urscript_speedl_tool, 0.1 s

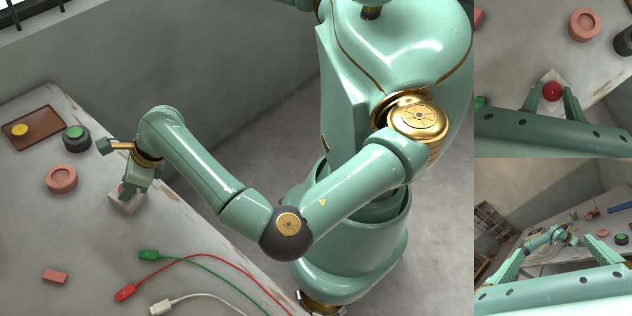R -24 459 829, -39 24 -89, -83 32 45, 110. L -199 796 565, -44 90 0, 1 0 100, 38. Camera 846, 4 77 63, 100 -5 0

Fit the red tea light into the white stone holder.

speedl(in_tool([0.000, 0.000, 0.000, 0.00, 0.00, 0.00]), a=5) # right
rq_move(0) # right
speedl(in_tool([-0.004, 0.002, -0.007, 0.00, 0.00, 0.00]), a=5) # left
rq_move(175) # left
